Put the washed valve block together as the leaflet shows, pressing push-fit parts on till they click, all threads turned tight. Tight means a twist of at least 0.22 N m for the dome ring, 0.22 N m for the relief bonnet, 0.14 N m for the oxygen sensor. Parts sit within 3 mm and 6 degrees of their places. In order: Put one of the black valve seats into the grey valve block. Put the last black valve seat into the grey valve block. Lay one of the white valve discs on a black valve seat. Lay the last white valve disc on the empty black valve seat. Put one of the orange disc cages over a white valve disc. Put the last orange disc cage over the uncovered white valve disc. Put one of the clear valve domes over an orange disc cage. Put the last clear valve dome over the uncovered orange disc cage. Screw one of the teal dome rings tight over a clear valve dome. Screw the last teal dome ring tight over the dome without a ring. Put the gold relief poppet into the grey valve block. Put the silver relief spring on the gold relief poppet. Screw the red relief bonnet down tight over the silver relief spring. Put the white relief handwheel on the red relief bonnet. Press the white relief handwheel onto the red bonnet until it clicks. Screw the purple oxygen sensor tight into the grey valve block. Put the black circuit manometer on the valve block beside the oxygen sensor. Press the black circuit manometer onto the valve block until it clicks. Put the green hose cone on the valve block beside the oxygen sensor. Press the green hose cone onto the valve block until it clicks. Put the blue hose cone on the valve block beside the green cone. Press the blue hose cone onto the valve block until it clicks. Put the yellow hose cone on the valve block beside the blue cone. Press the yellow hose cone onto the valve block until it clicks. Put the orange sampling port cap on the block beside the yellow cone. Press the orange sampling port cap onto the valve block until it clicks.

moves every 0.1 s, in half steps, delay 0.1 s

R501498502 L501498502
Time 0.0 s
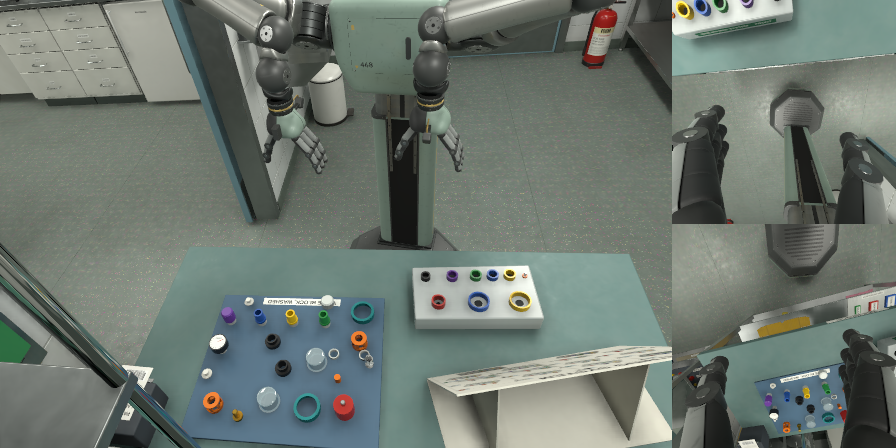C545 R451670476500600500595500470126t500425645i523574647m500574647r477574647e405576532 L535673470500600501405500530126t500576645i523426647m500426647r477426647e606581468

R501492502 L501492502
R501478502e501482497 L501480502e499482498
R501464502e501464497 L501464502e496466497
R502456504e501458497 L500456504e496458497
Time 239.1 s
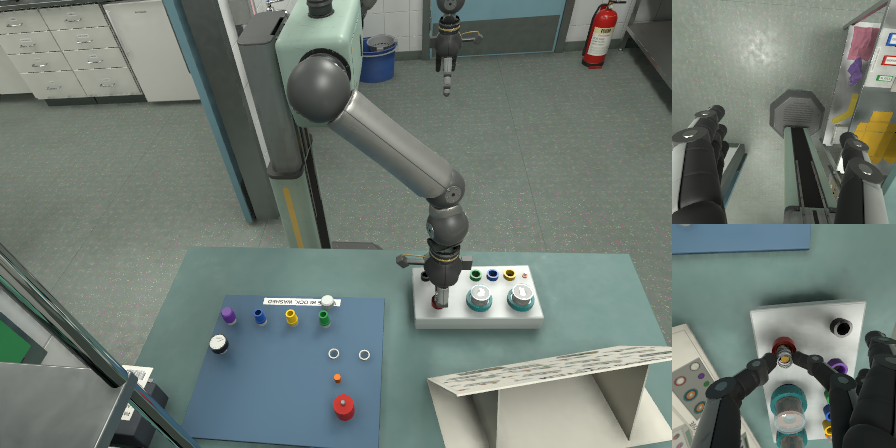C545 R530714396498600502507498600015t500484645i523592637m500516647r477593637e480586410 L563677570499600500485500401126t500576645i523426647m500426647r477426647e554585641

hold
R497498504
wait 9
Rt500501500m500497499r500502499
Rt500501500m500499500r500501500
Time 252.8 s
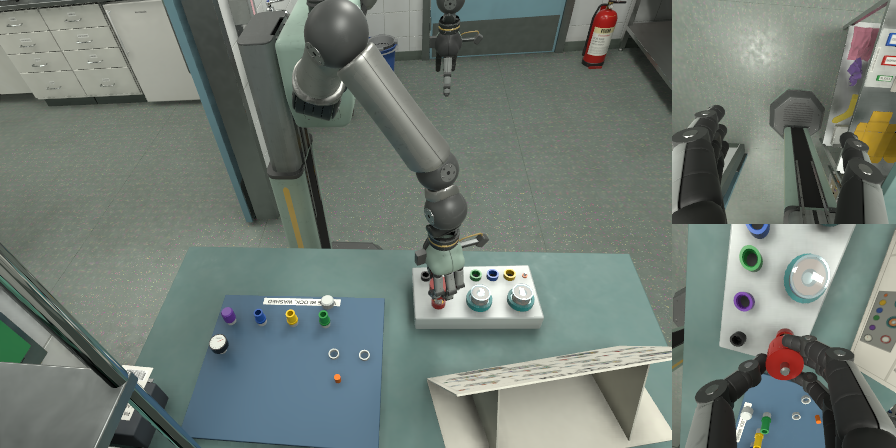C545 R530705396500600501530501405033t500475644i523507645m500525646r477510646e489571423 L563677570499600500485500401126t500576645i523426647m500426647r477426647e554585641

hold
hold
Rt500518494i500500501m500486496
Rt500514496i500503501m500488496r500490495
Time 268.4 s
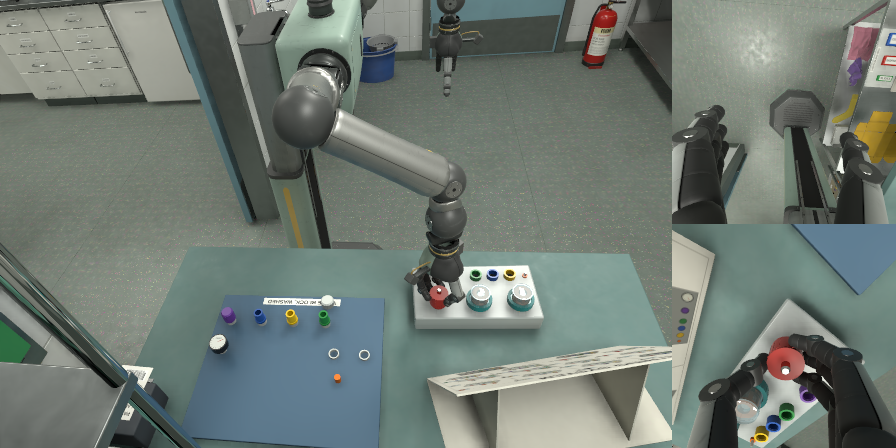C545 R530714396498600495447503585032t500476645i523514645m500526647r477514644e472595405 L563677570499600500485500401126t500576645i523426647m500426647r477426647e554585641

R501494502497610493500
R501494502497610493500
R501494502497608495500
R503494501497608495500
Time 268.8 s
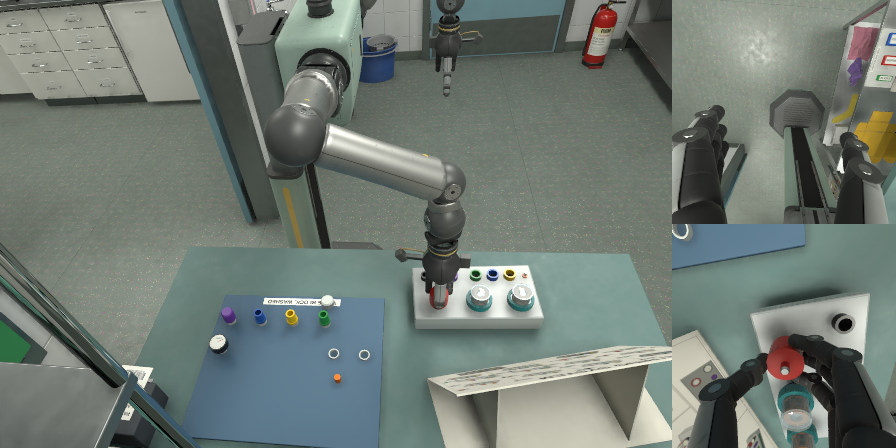C545 R530714396498600496526504596032t500476645i523514645m500526647r477514644e468601403 L563677570499600500485500401126t500576645i523426647m500426647r477426647e554585641

R503494501495610494500
R503492501495610494500t500524490i500495499r500496500e494518496
R504492498497612495500e496518495
R504492498497610495500e497524495
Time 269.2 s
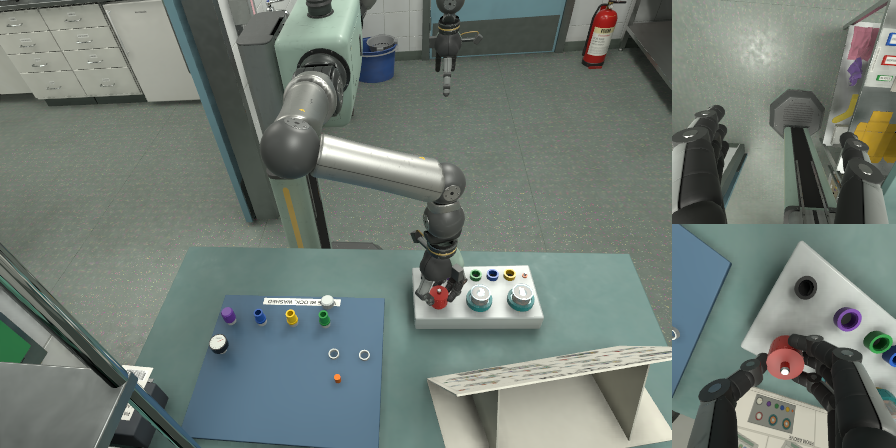C545 R530714396498600496589503546032t500476645i523514645m500526647r477514645e466606401 L563677570499600500485500401126t500576645i523426647m500426647r477426647e554585641

R504494498496608495500e497522495
R503492496495610494500
R505492496497610493500e502506499
R505494496497608495500e502498499
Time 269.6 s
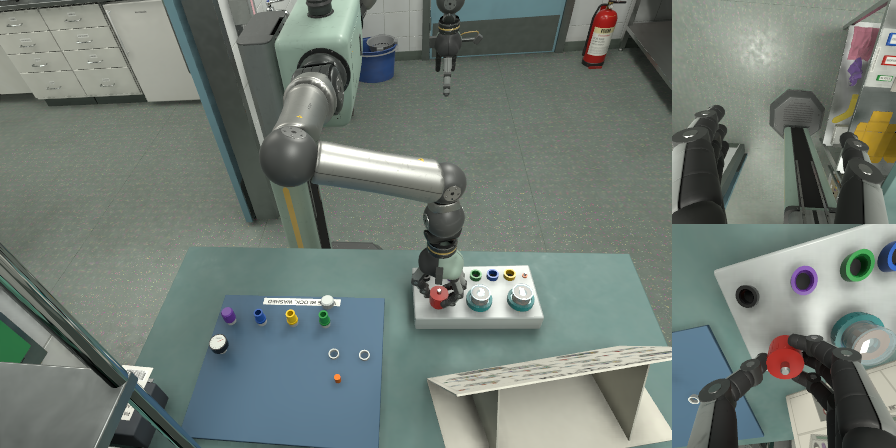C545 R530714397498600495594500466032t500476645i523513645m500525647r477514645e464610400 L563677571499600500485500401126t500576645i523426647m500426647r477426647e554585641

R505494496497606495500
R503492496497586495500
R502492495497562495500
R502494495498534496500
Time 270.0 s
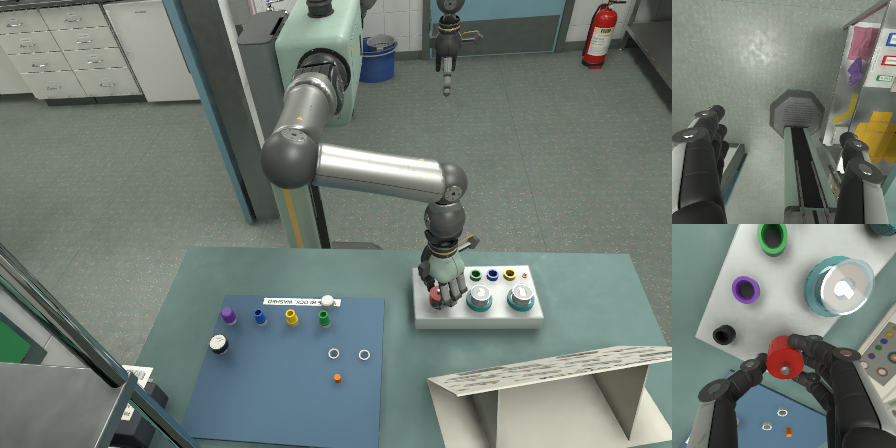C545 R530714397498600496551497414032t500476645i523513645m500525647r477513645e464611400 L563677571499600500485500401126t500576645i523426647m500426647r477426647e554585641

hold
R502492495497502499500
hold
hold
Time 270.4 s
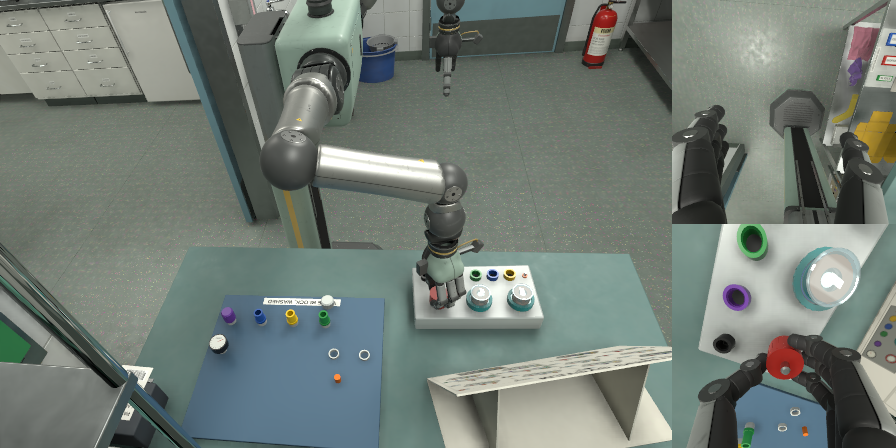C545 R530714397498600496542497409032t500476645i523513645m500525647r477513645e464612400 L563677571499600500485500401126t500576645i523426647m500426647r477426647e554585641

R498498501500500500500t500525489i500497499r500496498
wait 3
R498498501500500500500
hold
hold
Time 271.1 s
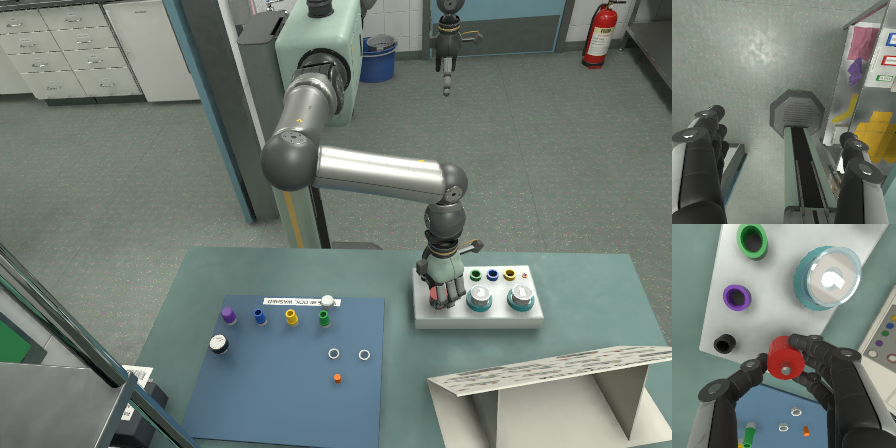C545 R530714397498600496541497409032t500476645i523514645m500526647r477514645e464612400 L563677570499600500485500401126t500576645i523426647m500426647r477426647e554585641

hold
Rt500522490m500481494
Rt500511496i500498499m500491498r500498499
Rt500499500i500500501m500500501r500500501
Ri500501500m500501500r500501500
Rr500501500
Rt500501500i500502500m500501500r500502500
R497498504t500500499i500502500m500502500r500502500
Rt500496500i500507500m500505500r500507500
Rt500491499i500514500m500507499r500513500
Rt500492500i500513501m500505499r500513501
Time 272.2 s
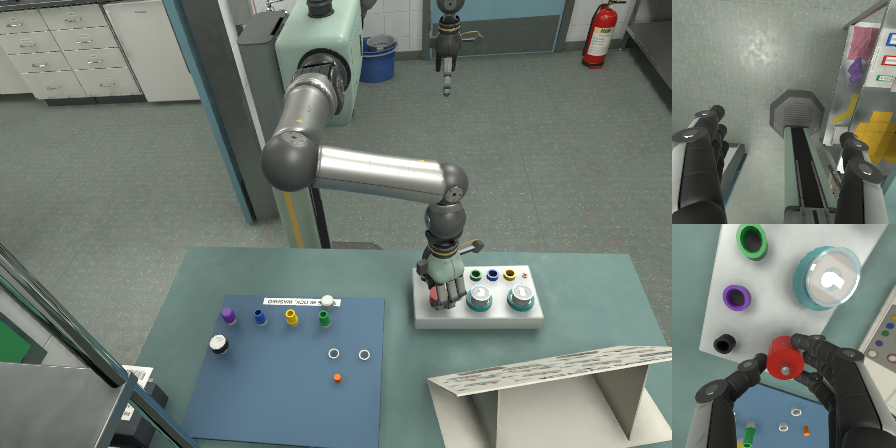C545 R530714397498600496541497409039t500473645i523517646m500529648r477517645e464612400 L563677570499600500485500401126t500576645i523426647m500426647r477426647e554585641

Rt500496500m500501499
Rt500500501m500499500
Rt500501500i500502500m500498500
R498496501497492499500m500498500r500501500
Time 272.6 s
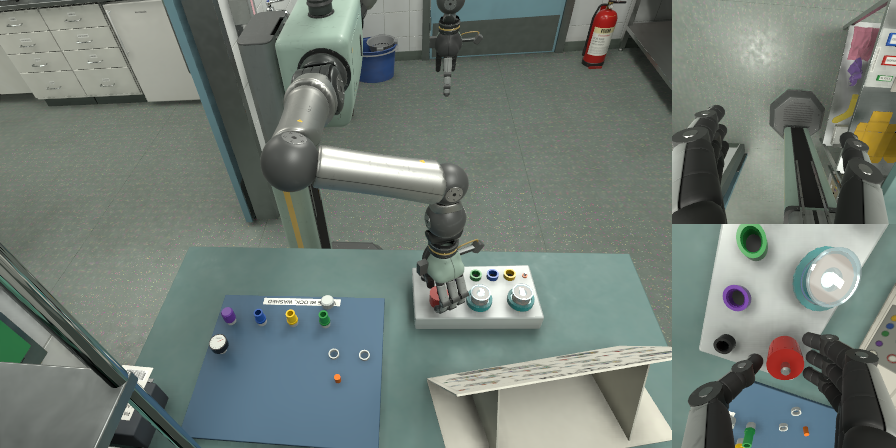C545 R530714397498600496541498409049t500466645i523530646m500533647r477530646e464612400 L563677570499600500485500401126t500576645i523426647m500426647r477426647e554585641

R500494496497480499500
R500494496498464501500
R499496498499446503500
R498496501500426504500
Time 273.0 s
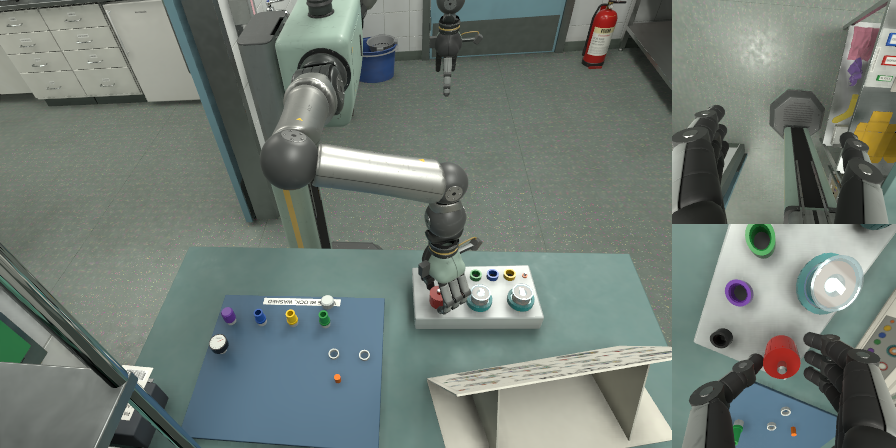C545 R530714396498600495554497416046t500467645i523531646m500531647r477530646e464612400 L563677570499600500485500401126t500576645i523426647m500426647r477426647e554585641

R496496502502408504500
R496498502502400504500
R499498503500396504500e511480504
R499498503500396504500
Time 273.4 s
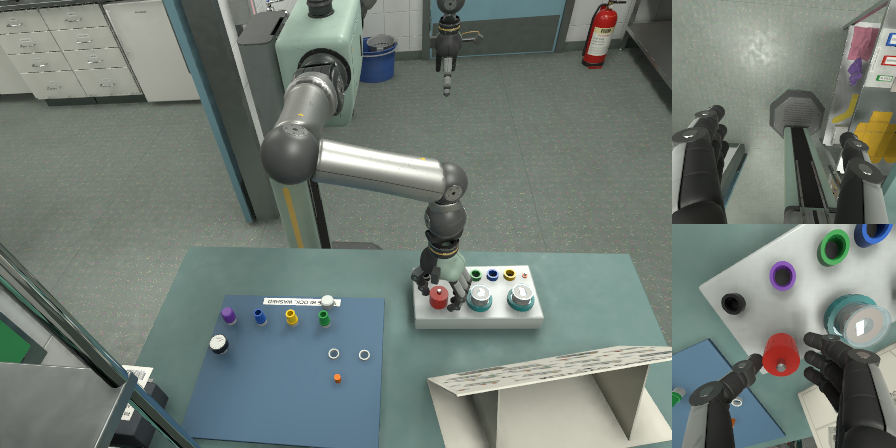C545 R530713396499600495590499456047t500467645i523531646m500531647r477530646e465609401 L563677570499600500485500401126t500576645i523426647m500426647r477426647e554585641

R497498504501396506500
R497498504501396506500
R496498502500398504500
R496498502500398504500e515472508
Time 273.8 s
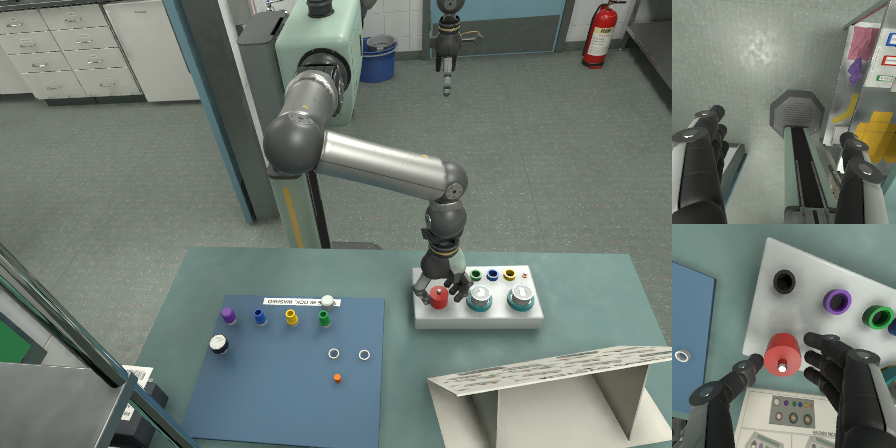C545 R530714396498600495591504541047t500467645i523531646m500531647r477530646e467604402 L563677570499600500485500401126t500576645i523426647m500426647r477426647e554585641

R497496504501394506500
R499496503503394505500
R499498503502398504500
R496498502500396504500
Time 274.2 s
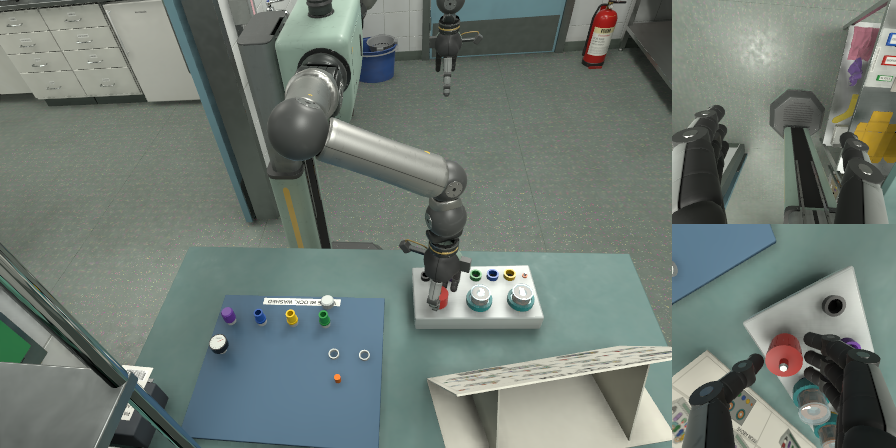C545 R530713396498600495536505593047t500467645i523531646m500531647r477530646e470598404 L563677570499600500485500401126t500576645i523426647m500426647r477426647e554585641

R497498504500396504500e524470513
R497498504501396506500
R497498504501396506500
R499498503502396504500
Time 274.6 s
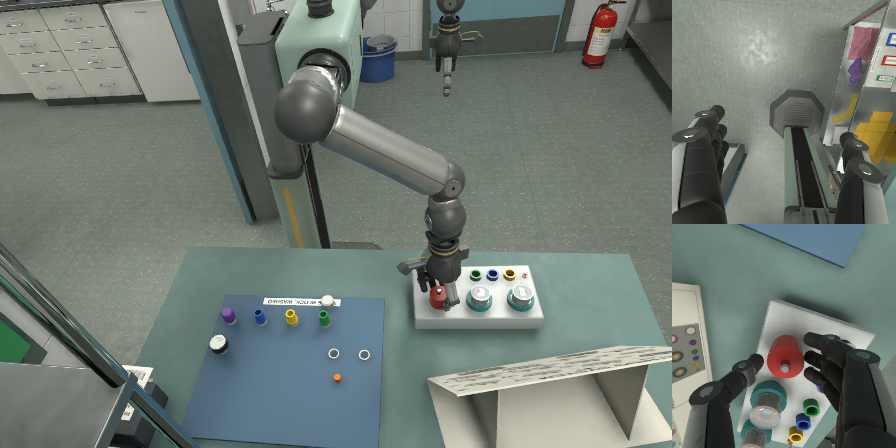C545 R530714396498600494461504592047t500467645i523531646m500531647r477530646e474592406 L563677570499600500485500401126t500576645i523426647m500426647r477426647e554585641

R498498501502396504500
R496498502502396504500e527474516
R497498504500398504500
R497498504500398504500
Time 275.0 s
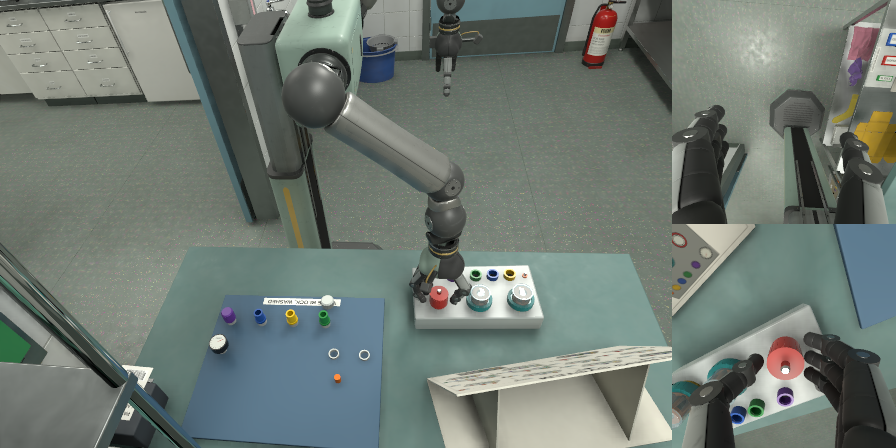C545 R530714396499600495407501537047t500467645i523531646m500531647r477530646e478587409 L563677570499600500485500401126t500576645i523426647m500426647r477426647e554585641

R497498504503396505500
R496498502503396505500
R498498501502396504500e532478520
R497498504502398504500
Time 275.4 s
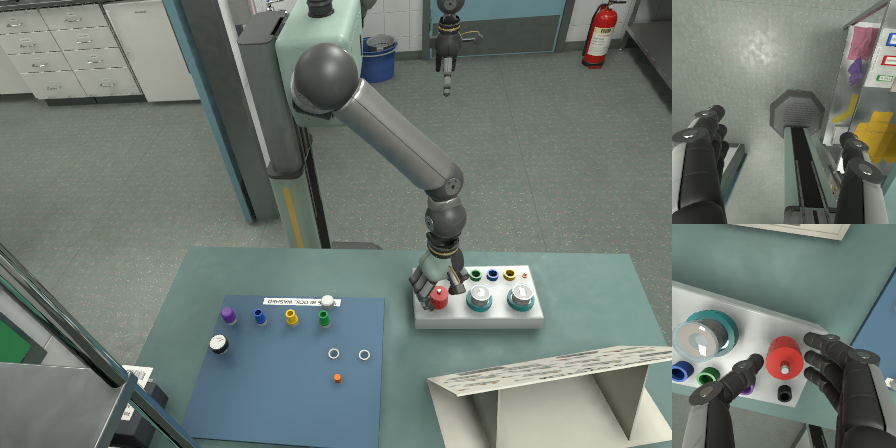C545 R530714396498600495404497471047t500467645i523531646m500531647r477530646e484582413 L563677570499600500485500401126t500576645i523426647m500426647r477426647e554585641

R497498504500396504500
R499498503500396504500e512494507
R498498501502398504500
R498498501502406504500
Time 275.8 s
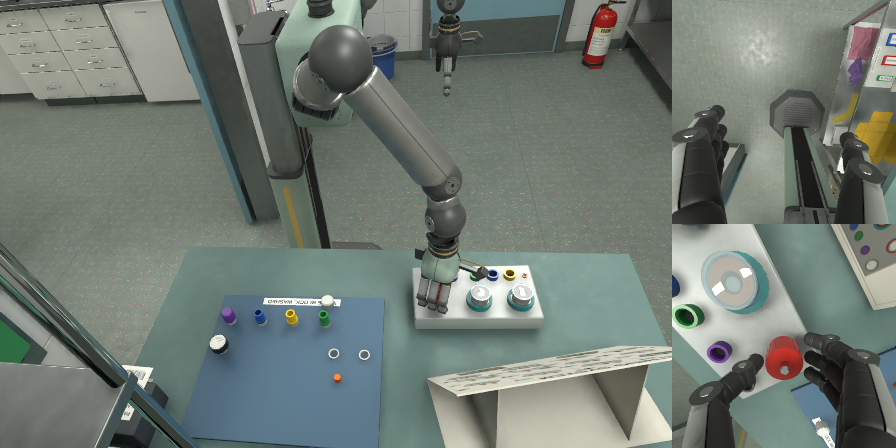C545 R530714396498600494461494408047t500467645i523531646m500531647r477530646e489578416 L563677571499600500485500401126t500576645i523426647m500426647r477426647e554585641

R496498502502420504500
R498496505501440502500t500504500i500497500m500496500r500497500
R499496503501460502500t500507500i500493500m500492500r500493500
R498498501500478500500t500510500i500490500m500490500r500490500
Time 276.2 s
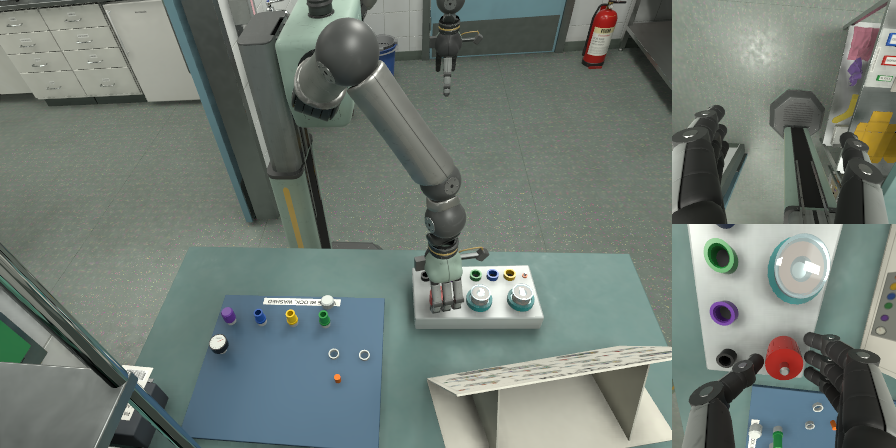C545 R530714396498600495515495401046t500467645i523531646m500531647r477530646e493576419 L563677570499600500485500401126t500576645i523426647m500426647r477426647e554585641

R498498501500490500500t500511500i500489500m500489500r500489500
R496498502500498500500t500503500i500488500m500500499r500489500
Ri500499500m500497499r500499500
Rt500510497i500499499m500492498r500499499
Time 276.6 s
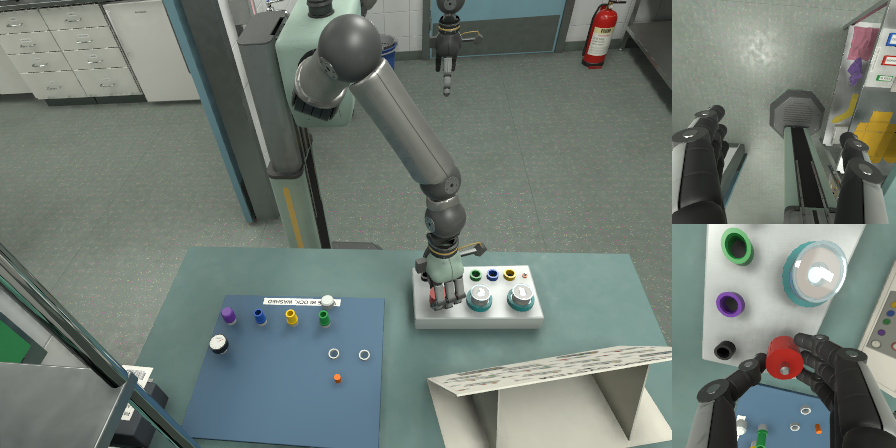C545 R530713396499600495530496405034t500474646i523520647m500525648r477520646e493576420 L563677570499600500485500401126t500576645i523426647m500426647r477426647e554585641

Rt500519493i500496498m500487497r500496498
R498498501t500524490i500492496m500484495r500492496
Rr500493497
Rt500523491i500495498m500481495r500493498
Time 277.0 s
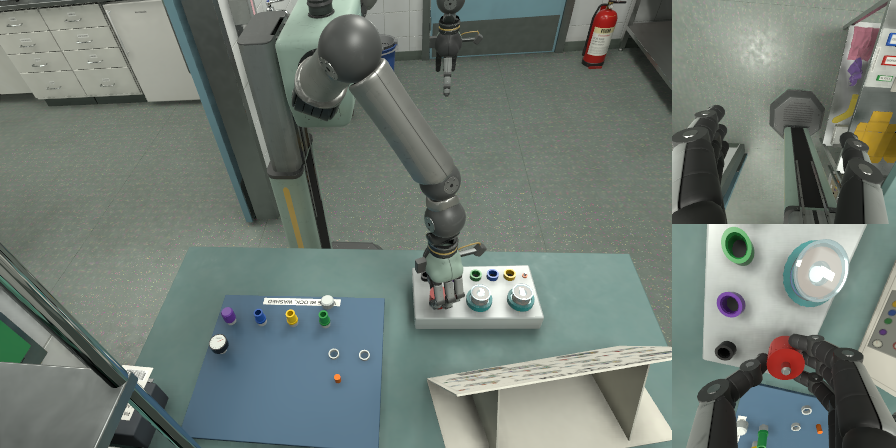C545 R530714396498600495530496405032t500476645i523514645m500526647r477516645e493576419 L563677571499600500485500401126t500576645i523426647m500426647r477426647e554585641

Ri500496499
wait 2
R499498498499522498500
R499496498499548498500
R499496498498578496500
R499496498497600495500
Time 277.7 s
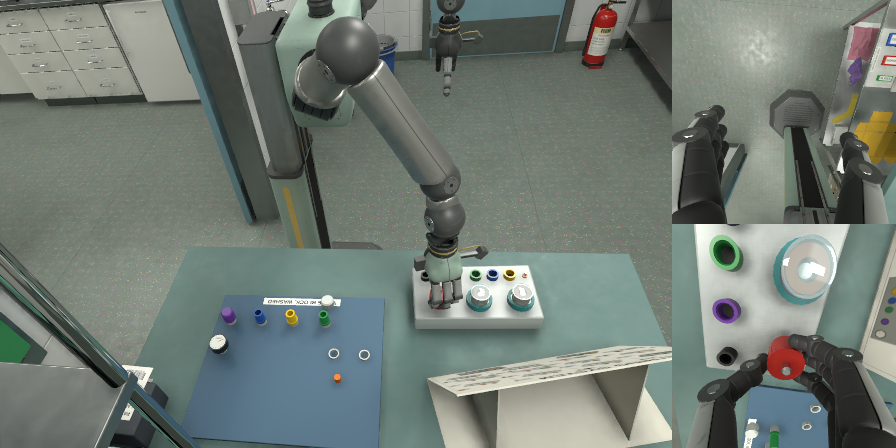C545 R530714396498600495514495401032t500476644i523514644m500526647r477515645e492577418 L563677571499600500485500401126t500576645i523426647m500426647r477426647e554585641

R499496498497610495500
R499496498499610494500
R497496499499612494500
R497496499497612495500
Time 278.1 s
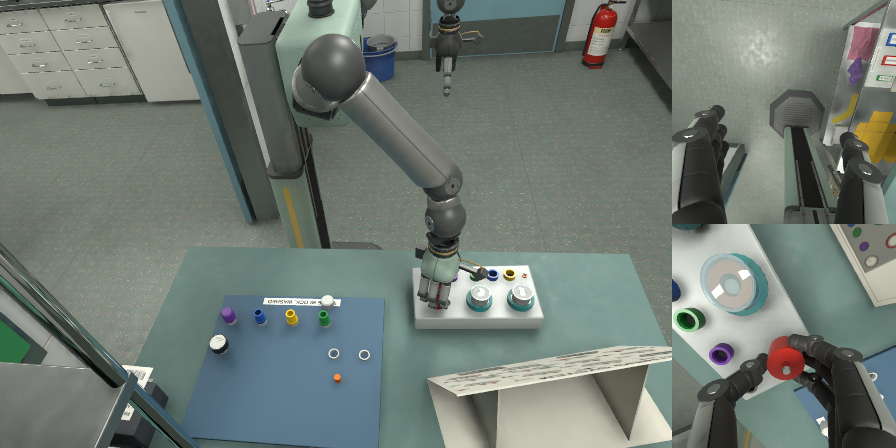C545 R531714396499600495441495420032t500476644i523514644m500526647r477515645e485581414 L563677571499600500485500401126t500576645i523426647m500426647r477426647e554585641

R497496499497610495500
R497496499497610495500
R497496499499612494500e479524483
R498494501499610494500
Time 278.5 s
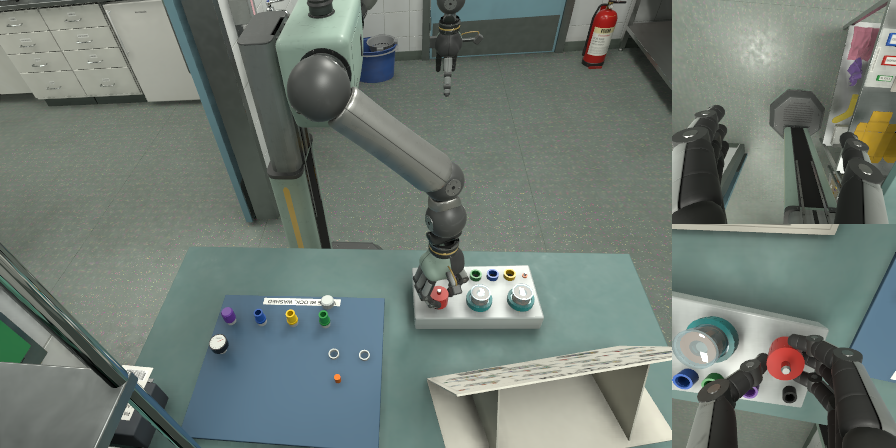C545 R531714396498600495402497479032t500476645i523513644m500526647r477515645e479587409 L563677570499600500485500401126t500576645i523426647m500426647r477426647e554585641

R498494501497610495500
R498494501497610493500
R498494501497610493500
R499494503497610493500
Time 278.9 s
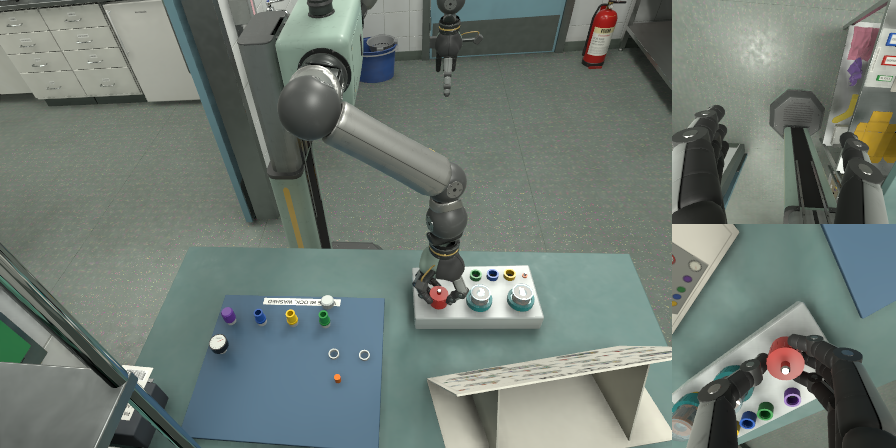C545 R530714396498600496418501558032t500476645i523513644m500526647r477515645e474592406 L563677570499600500485500401126t500576645i523426647m500426647r477426647e554585641

R499494503497610493500
R501494502497610493500
R501494502495610494500e489524492
R501494502496610495500
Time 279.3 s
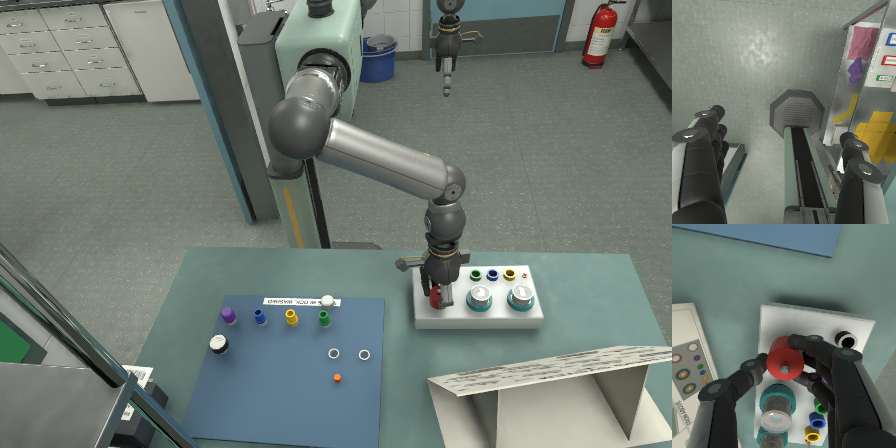C545 R530714396498600496497504600032t500476645i523513644m500526647r477515645e469599403 L563677570499600500485500401126t500576645i523426647m500426647r477426647e554585641

R503494501496610495500
R502492499495610494500
R502492499495610494500
R502492499496608495500
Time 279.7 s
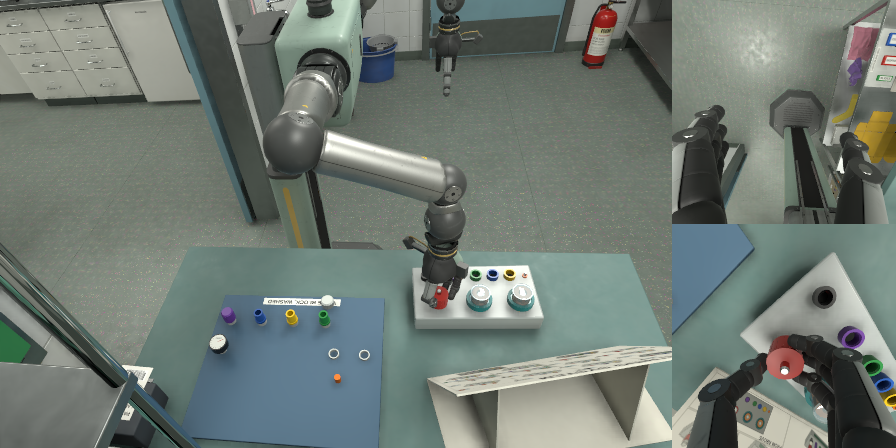C545 R530714396498600496571504570032t500476645i523513644m500526647r477514645e467605402 L563677570499600500485500401126t500576645i523426647m500426647r477426647e554585641

R504492498496608495500
R504492498496606495500
R504492498496586495500
R503492496498562496500
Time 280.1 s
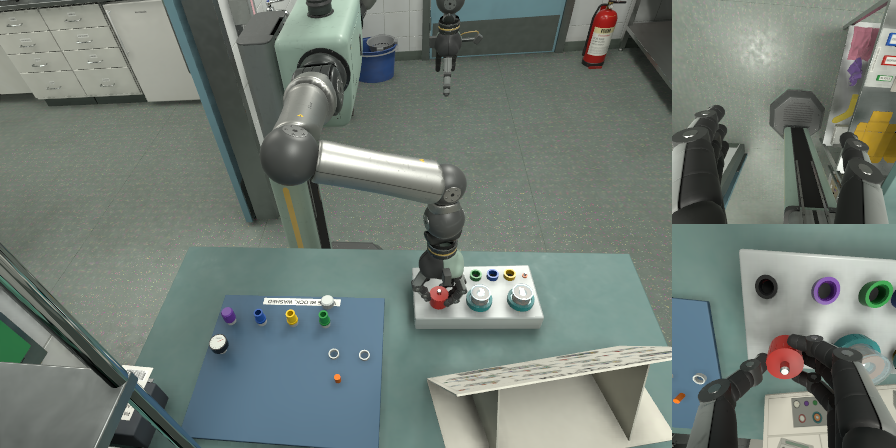C545 R530714396498600496600502497032t500476645i523513644m500525647r477514645e465610400 L563677570499600500485500401126t500576645i523426647m500426647r477426647e554585641

R503492496498532496500t500524490i500498500m500481494r500496498
R503492496497512499500
hold
hold
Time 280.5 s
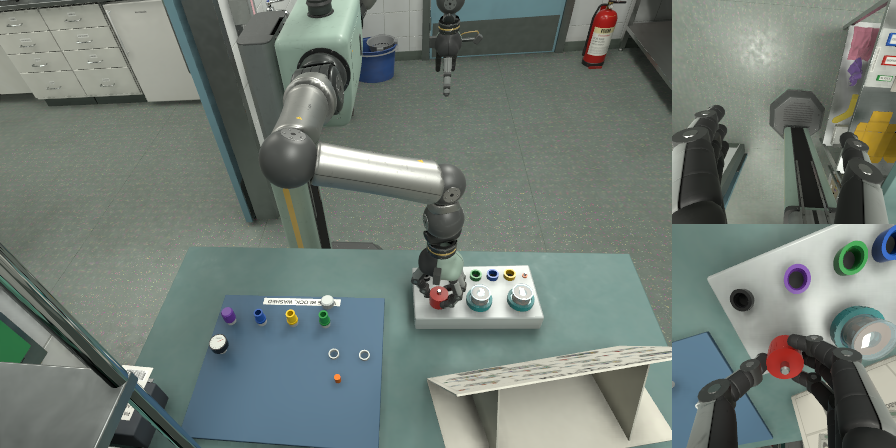C545 R530714397498600495595500468032t500476645i523513644m500525647r477514645e464611400 L563677571499600500485500401126t500576645i523426647m500426647r477426647e554585641

R498498501500500500500
hold
hold
hold
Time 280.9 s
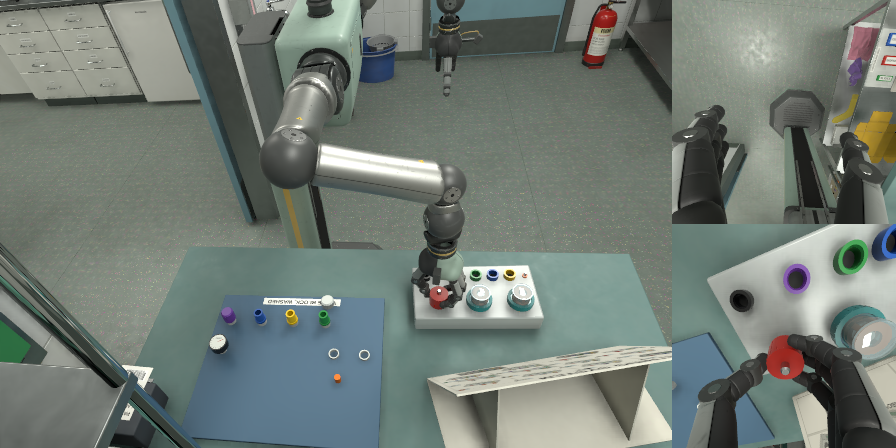C545 R530715397498600496594500467032t500476645i523513644m500525647r477514645e464611400 L563677571499600500485500401126t500576645i523426647m500426647r477426647e554585641

R498498501500500500500
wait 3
Rt500523490m500482494
Rt500511497i500499500m500491498r500498500
Rt500499500i500500501m500499500r500500501
Ri500501500m500501500r500501500
hold
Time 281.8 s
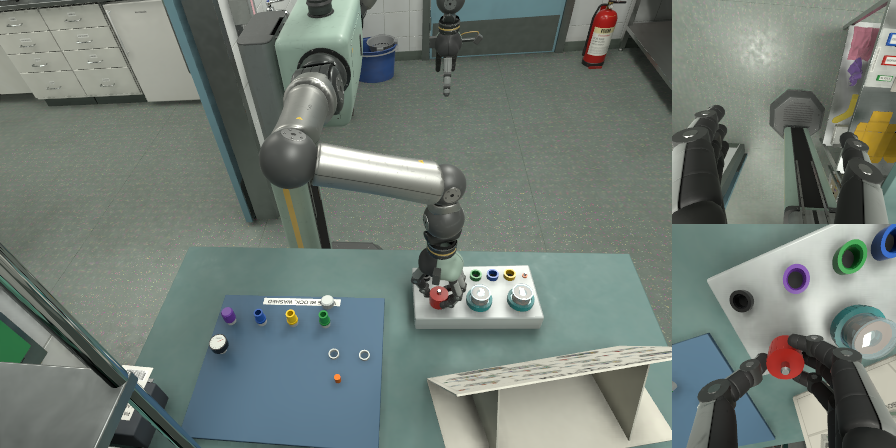C545 R530714397498600496594500466034t500475645i523513645m500526647r477515645e464611400 L563677570499600500485500401126t500576645i523426647m500426647r477426647e554585641

Rt500500499i500502500m500501500r500501500
Ri500502500m500502500r500502500
Rt500496500i500507500m500505500r500507500
R497498504t500492500i500515501m500507500r500513501
